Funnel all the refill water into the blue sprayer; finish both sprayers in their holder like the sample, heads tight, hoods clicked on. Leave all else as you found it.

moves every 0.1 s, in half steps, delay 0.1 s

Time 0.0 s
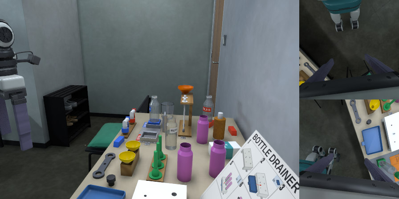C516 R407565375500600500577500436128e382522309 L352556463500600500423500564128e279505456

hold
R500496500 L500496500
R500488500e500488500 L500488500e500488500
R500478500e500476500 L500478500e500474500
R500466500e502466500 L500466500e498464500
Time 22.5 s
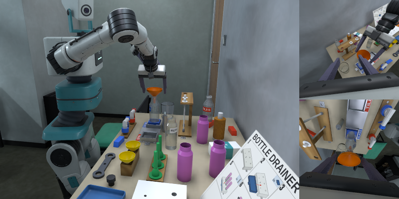C516 R505570525511582556402500518103e477491419 L508542548555568452435500424076e430494644

R499454496 L502500493
R496438491 L509498479
R486438469494500501500 L519496454
R474452437488500503500 L527496429500498498500
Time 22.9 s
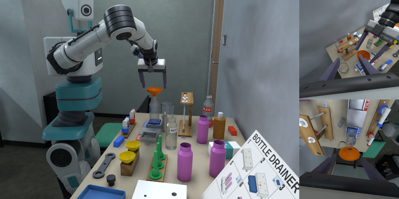C516 R504560523511582556402500518103e473487415 L509542545555568452435500424076e435490640

R463468410483500504500 L529494410
R458480399476500504500e447482454 L527492402497496497500e574442417
R457486395472500505500e448480459 L524492401e568450412
R455490396471500507500e451488461 L520492400497496495500e566462409
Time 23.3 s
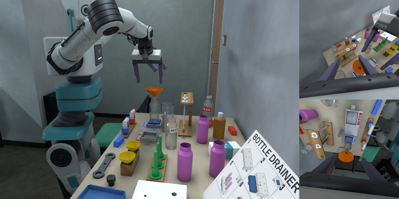C516 R496553504509590544402501519103e461484404 L515541525557567453436500423076e451477623

R454492394471500507500e454496464 L516492399497496495500e559472409
R456492392470500505500e454500464 L509492399497496495500e551478407
R456492392470500505500e454502466 L499494399497496495500e544484404
R454492394469500508500 L493500399497496495500e539490403
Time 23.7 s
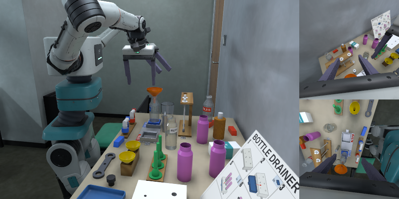C516 R486551481505597524402501519103e450484395 L518540503561564453439501421076e463472602

R454492394469500508500 L489512402495496497500e537500402
R456492392470500505500 L485528407495496497500e535510402
R456490393472500505500 L483546416497498495500e534522405
R457490395475500506500 L482564428497498495500e533536411
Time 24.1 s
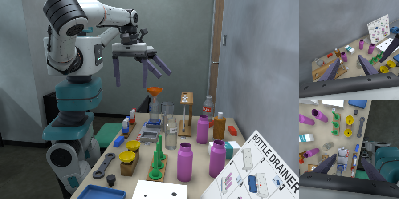C516 R476549458501600504402501519103e440488388 L515544482564562454441500419076e471474580

R463492412483500504500 L484578444497496497500e534550421
R474494439490500502500 L488588460497496497500e534560431
R487496464 L491596471497498495500e531566443
R495500487 L495598481495498495500e529576451
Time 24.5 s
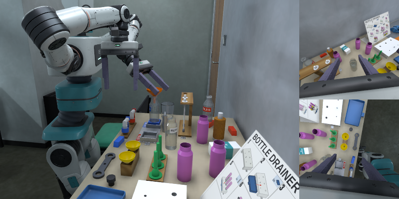C516 R469547442499600494402500519103e433496382 L511562470567559455443501418076e478486564

L497598486497496497500e524576457
L496596491498498499500e517574463
L497582495e512562474
L500558500e510552489
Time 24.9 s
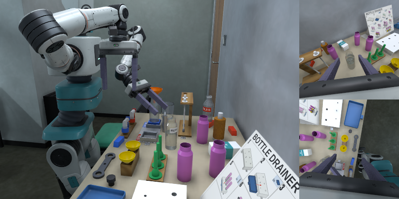C516 R469547441499600493402500519103e433496382 L511585467569556454445500417076e482502556

L500534500500500500500e508538500
Le505522503
L500502502
hold
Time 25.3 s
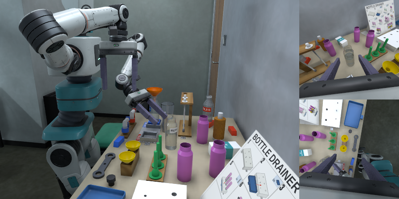C516 R469547441499600493402500519103e433496382 L511589467569556454445500416076e483507556

hold
hold
L511512493
L523528486e506538499
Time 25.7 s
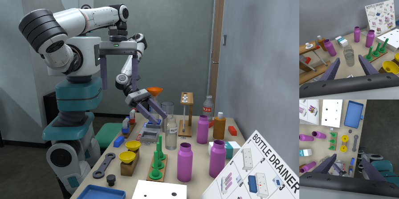C516 R469547441499600493402500519103e433496382 L512590467569556454445500416076e483508556

L537544476e505558495
L548554471e504574493
L548556469e499578494
Re502498500 L545548472e496560484
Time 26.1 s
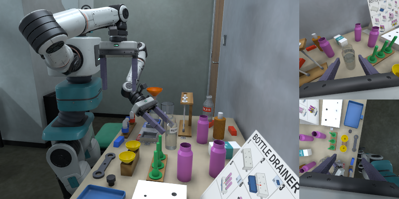C516 R469547441499600493402500519103e433495382 L521601461569556455445500416076e484523555

L532538479e494544483
L519522487e496532493
L509508494e498516500
R500500500
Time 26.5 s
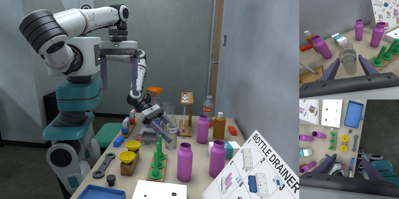C516 R469547441499600493402500519103e433496382 L526606458569556454445500416076e483529553

hold
hold
hold
L500498500500500500472
hold
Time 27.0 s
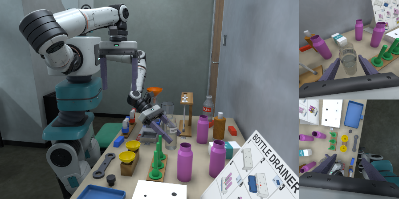C516 R469547441499600493402500519103e433496382 L526606458569556454445500417076e482530553

L500500500
hold
L500500502
L500492502
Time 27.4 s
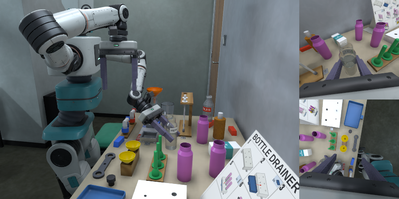C516 R469547441499600493402500519103e433496382 L526606458569556454445500417050e483529553

L500480500500500500497
L500460500500498500500
L497444505498496499500
L489440523488484501500e507472521
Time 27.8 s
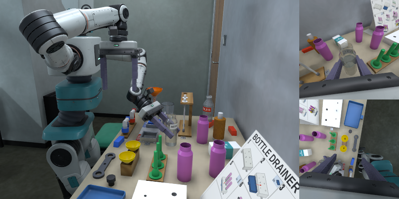C516 R469547441499600493402500519103e433496382 L526599459570556455446499416050e483525555

L479442540477472506500e508486531
L472448559466460513500e508502541
L465452573459452517500
L461460580458448521500
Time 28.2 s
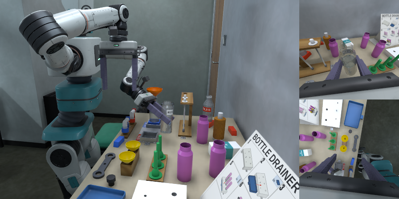C516 R469547441499600493402500519103e433497382 L518586473577553464477471407050e485525564

L459464583459448527500
L457468581460450531500e500522549
L457470575465454532500
L463476565471464526500
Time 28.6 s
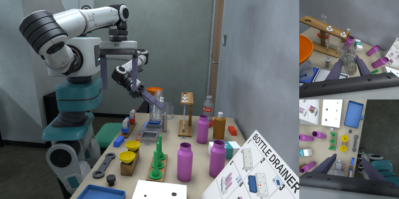C516 R469547441499600493402500519103e433496382 L510580488575561474514447416050e486529575

L468482553480476519500
L476486537488488511500
L487490522495494505500
L495496512
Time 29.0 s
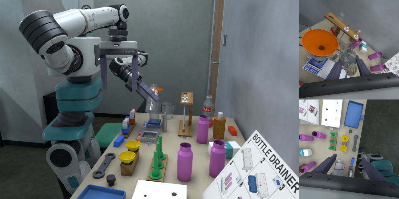C516 R469547441499600493402500519103e433497382 L505576496572565476528441424050e485531582

hold
hold
hold
hold
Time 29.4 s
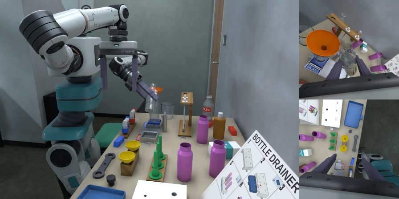C516 R469547441499600493402500519103e433496382 L505576497572565477529441424050e485531582

L500494498489498505500
L499488496477496508500
L497484497472494511500
L497482495470494512500e490512535
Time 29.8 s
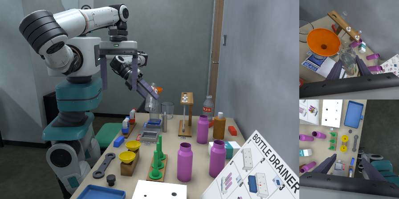C516 R469547441499600493402500519103e433497382 L505574496569566470534433434050e484534587

L499480496470494512500
L500478498470496514500
L498478500470496514500
L498480500472496511500
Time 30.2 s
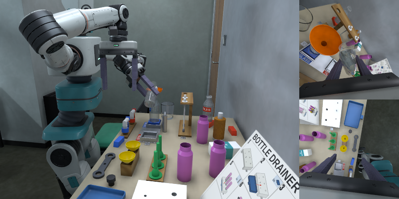C516 R469547441499600493402500519103e433496382 L504570496564564458544424451050e481538596

L497486497478496510500
L499490496484498508500
L499494496485500506500
L500494498487498505500
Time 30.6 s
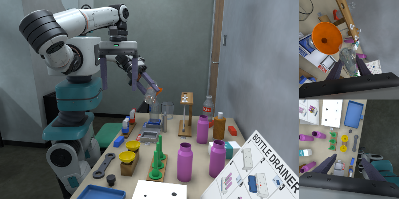C516 R469547441499600493402500519103e433496382 L504567495561562450549421463050e478541601

L500494498489498505500
L499496496491500504500e495500512
L500496498493500504500
L498496500493500504500
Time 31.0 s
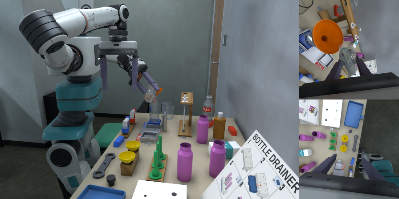C516 R469547441499600493402500519103e433496382 L504567495559560446553421469050e477542604

L498496499493500504500e491516506
L500496498492500502500e490522502
L500496498494500501500e490524502
L500496500495500503500e490522502
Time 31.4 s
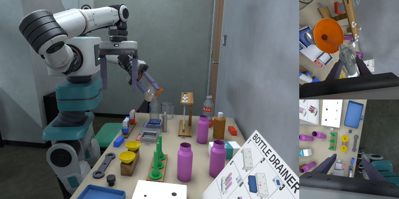C516 R469547441499600493402500519103e433496382 L504566494557559443554420473050e475546605

L500496500495498503500
L500498500494498501500
L500496500494500501500
L500496500495500503500
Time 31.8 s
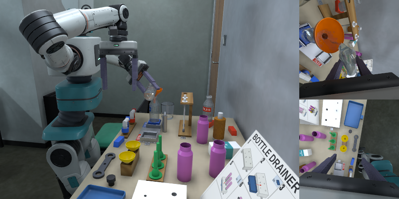C516 R469547441499600493402500519103e433496382 L504565494557557441556421477050e473549606

L500496498495500503500
L500498498494500501500
L498498500494500501500
L498496500495500503500e490516502
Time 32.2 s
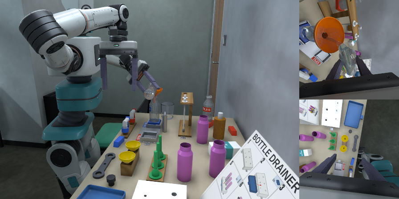C516 R469547441499600493402500519103e433496382 L504565494555556438558421480050e472550607

L500496498495500503500e489524497
L500498498496500501500e490522494
L500498500496500501500
L500496500494500501500
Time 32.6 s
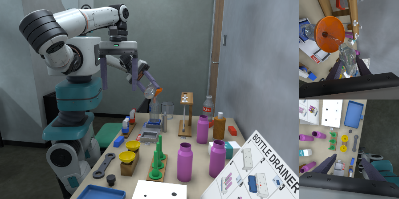C516 R469547441499600493402500519103e433496382 L504564494554555437559421483050e470554607

L500496500495500503500
L500496498495500503500
L500498498495500503500
L498498500494500501500
